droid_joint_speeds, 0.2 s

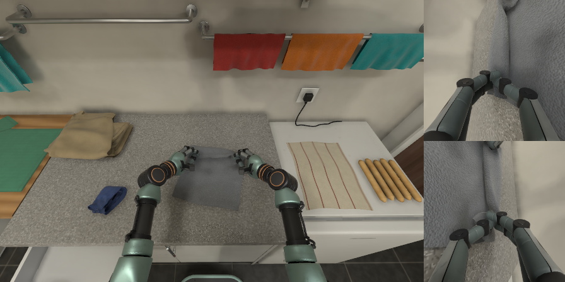R joints -2 -3 95 43 -45 -36, 580 -105 190, 74 50 -46, 53 0 85, 0, tips 0 -4 143, 12 -7 143, -12 6 147. L joints 0 -8 92 38 -44 -37, 593 71 191, 74 -50 -45, -53 0 -85, 0, tips 0 4 144, 12 3 144, -12 -6 147. Torso joints 841. Base. Head 0 50. Camera 130 0 837, 64 0 -77, 0 -100 0

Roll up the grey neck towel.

[0.07, -0.02, 0.07, -0.33, -0.37, 0.46, 1.00, 0.000, 0.000, 0.000, 0.000, 0.000, 0.000, 0.000, 0.000, 0.000, 0.09, 0.02, 0.04, -0.26, -0.38, 0.41, 1.00, 0.000, 0.000, 0.000, 0.000, 0.000, 0.000, 0.000, 0.000, 0.000, 0.000, 0.000, 0.000, 0.00, 0.00, 0.00]
